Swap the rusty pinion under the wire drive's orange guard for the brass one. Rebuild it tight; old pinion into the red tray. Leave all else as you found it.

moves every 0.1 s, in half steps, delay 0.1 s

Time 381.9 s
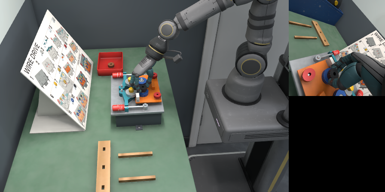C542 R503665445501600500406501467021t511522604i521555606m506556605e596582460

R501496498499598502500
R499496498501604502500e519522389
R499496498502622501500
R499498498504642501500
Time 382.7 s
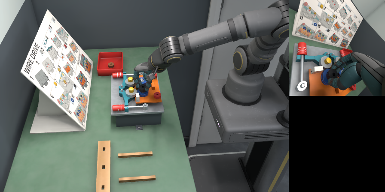C542 R503664445499600499447500585021t512521604i521555606m506556605e593598421

R499504498501664498500
R499504498501646498500
R498504499501600498500
R498502499501556498500
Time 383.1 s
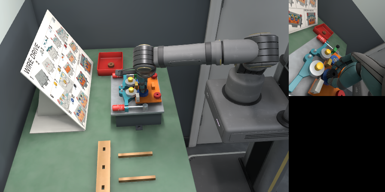C542 R503664445499600500527500596021t513522604i521555606m506555605e575612414

hold
hold
hold
Ri497486495m499491496
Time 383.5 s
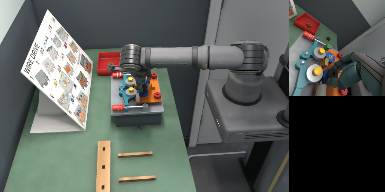C542 R503664445500600501542500591021t513522604i521556606m506555605e572614414

R498500501
hold
hold
hold
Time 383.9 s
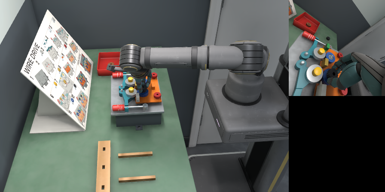C542 R503665445500600500542500591021t514521604i521556606m505555605e572614414

Rt503515496i498490497m500494498
R496500501500492500500t501504499i499497499m500498499
R496492501500452500500t500499500i500501500m500501500
R496486501500406500500t500499500i500501500m500501500
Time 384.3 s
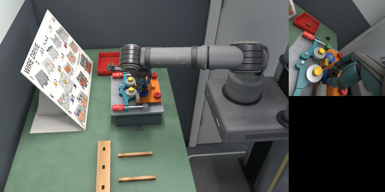C542 R503665445500600501540500591022t514521604i520557606m504555605e574613414

R498484499500370500500t500498500i500502500m500502500
R500488500501352498500t500497500i500502500m500502500e623412543
R502494501502344499500t500495500i500506500m500505500e616400574
R502500501502340499500t499497500
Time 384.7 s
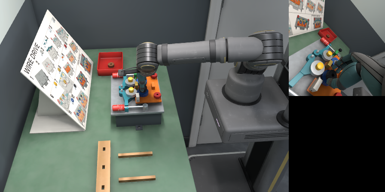C542 R502662445499600500478500597027t514518604i520559606m504558605e591601418

R500502500502340501500i500503499m501503500
R501504498500342500500
R501508498500358500500t499500500
R502512501500374500500
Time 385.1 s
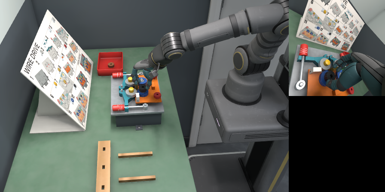C542 R502661445499600500412500548033t513516604i520562605m505562605e601586442

R501514502502388501500
R499512502502396501500
R499508504502400501500
R497504503502400501500
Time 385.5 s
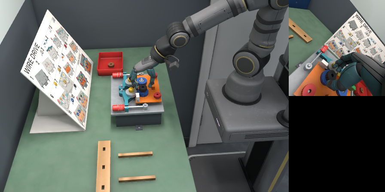C542 R503662444500600500401500489033t513516604i520562605m505562605e599582458

R497500503500388500500
R496498501499370502500
R496496501498354501500
R496496501497346503500
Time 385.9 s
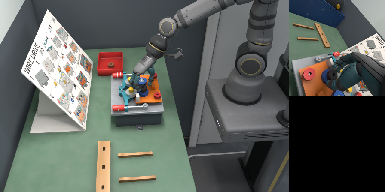C542 R503663445501600501425502434033t513516604i520562605m505562605e589583464

R498498501495342503500
R499500504498342501500
R498506506498374499500
R498514506498420499500
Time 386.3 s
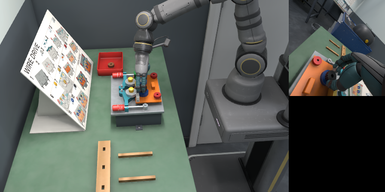C542 R503663444500600500498500400033t513516604i520562605m505562605e571588470

R499514504
hold
hold
hold
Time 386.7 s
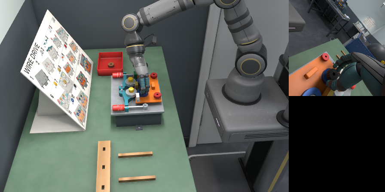C542 R503665445500600500522500402033t513516604i520562605m505562605e567590471

hold
Rt500504500i499497500m500496500
Rt500505500i499496500m500495500
Rt500505500m500495500
Rt500504500i500496500m500495500
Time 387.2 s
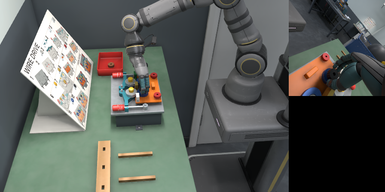C542 R503665445500600500522500403027t513519604i520560605m505558605e567591471

Rt500499500i500496500m500495500
R500500500500508500500m500499500
R500500500500546500500t500502499i500501500m500499499
R499500502500592500500t501511497i500498499m500496498
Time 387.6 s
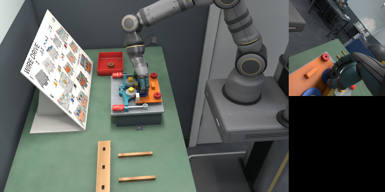C542 R503665445500600500520500402025t513518605i520557605m505556606e568590471

R499498502500628500500t501519495i499495498m500493497
R501498502500648500500t502518496i499493499
R502498501500654500500t503519495i499493498m499492497
R502498501500654500500t504520494i499493498m499491497
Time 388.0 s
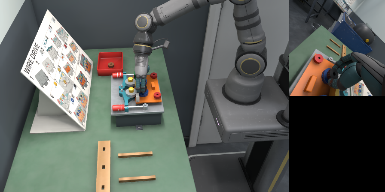C542 R502665445500600500458500409022t511521604i520556605m506555605e583584466

R502498501500638500500t505521494i499492498
R502498501499620502500
R500498500499606504500m500490496e552500461
R501498498499598504500
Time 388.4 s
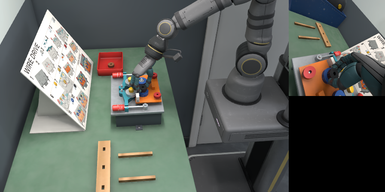C542 R503665445502600501408502461021t512523604i520557605m505556605e595582461

R499498498499596504500
R499498496499594502500
R499496498501602502500e508516411
R497496497501620502500
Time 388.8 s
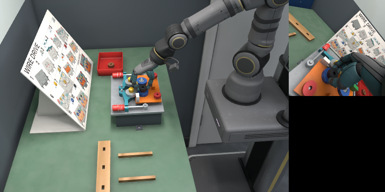C542 R503665445501600499401501510021t512523604i520557605m505556605e599583452

R496496499501638502500e484552348
R496498499502650501500
R498502499502656501500
R498504499502658499500
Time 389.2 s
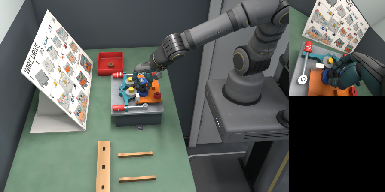C542 R503664445499600499431500573021t511522604i520556605m506556605e595592429

R498504499501658498500
R498504499501658498500t506520493i499491497e375594440
R498504499501658498500
R498502499501658498500
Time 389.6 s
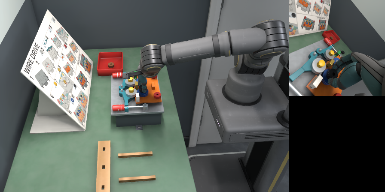C542 R503664445499600500508500600021t512522604i520556605m505555605e579607416

R498502499501640498500
R498502501499596498500
R498500501499552498500
hold
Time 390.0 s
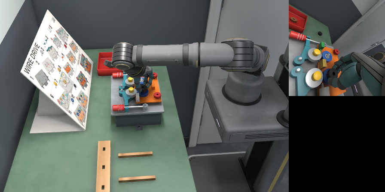C542 R503665445500600501569500572021t512522604i520556605m505556605e564615418

hold
hold
hold
Rt504512497i499494499m500494498
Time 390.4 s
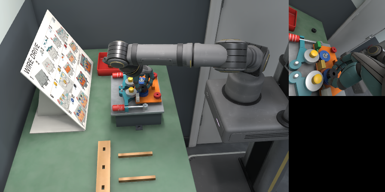C542 R503665445500600500573500568021t512522604i520556605m505556605e563615419

R498500501500494500500t501502500i500499500m500499500
R498502501500460500500t500499500i500501500m500501500e531482492
R498502501500418500500t500498500i500501500m500501500
R499502502500386500500t500498500i500502500m500502500
R499502502500374500500t500497500i500502500m500502500
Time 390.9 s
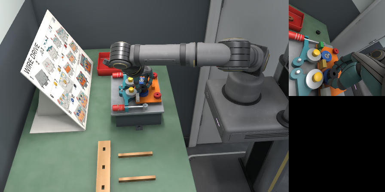C542 R503665445500600500555500583025t511520604i520559605m506558605e570611417

R499500502500402500500t501496500i500505500m500504500
Ri500503500
hold
hold
